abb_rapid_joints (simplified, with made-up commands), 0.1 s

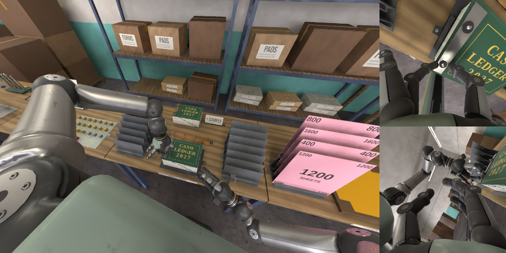R joints 45 30 -126 91 65 37 -143, 344 70 192, 14 90 41, 42 32 -85, 32, tips 0 -27 146, 23 9 146, 0 23 147, -23 23 147. L joints 92 62 -117 119 -67 -11 -90, 408 317 110, -1 0 -100, 58 -81 0, 18, tips 0 20 145, 23 -96 135, 0 -16 146, -23 -95 135. Torso joints 866. Base. Camera 126 34 750, 60 27 -75, 41 -91 0
T_ROB_R: MoveAbsJ [45.1,29.5,-126.3,91.0,65.3,37.1,-142.9], v10, fine, tool0;
T_ROB_R: g_MoveTo 32.4;
T_ROB_R: Set_thumb [0.0,-27.1,145.5];
T_ROB_R: Set_index [23.0,8.6,146.1];
T_ROB_R: Set_middle [0.0,23.0,146.5];
T_ROB_R: Set_ring [-23.0,22.7,146.7];
T_ROB_L: MoveAbsJ [92.5,61.7,-117.4,118.7,-67.2,-10.7,-89.9], v10, fine, tool0;
T_ROB_L: g_MoveTo 18.0;
T_ROB_L: Set_thumb [0.0,19.6,145.3];
T_ROB_L: Set_index [23.0,-96.5,134.6];
T_ROB_L: Set_middle [0.0,-16.1,146.3];
T_ROB_L: Set_ring [-23.0,-95.4,135.4];
Set_torso [865.9];
Set_base [0.0,0.0,0.0];

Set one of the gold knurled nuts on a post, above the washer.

T_ROB_R: g_MoveTo 31.8;
T_ROB_R: Set_thumb [0.0,-27.3,145.6];
T_ROB_R: Set_index [23.0,8.5,146.1];
T_ROB_R: Set_middle [0.0,23.0,146.3];
T_ROB_R: Set_ring [-23.0,23.4,146.7];
T_ROB_L: g_MoveTo 31.9;
T_ROB_L: Set_thumb [0.0,26.6,145.3];
T_ROB_L: Set_index [23.0,-100.5,131.6];
T_ROB_L: Set_middle [0.0,-23.6,146.3];
T_ROB_L: Set_ring [-23.0,-99.4,131.4];
Set_base [-0.1,0.0,0.0];
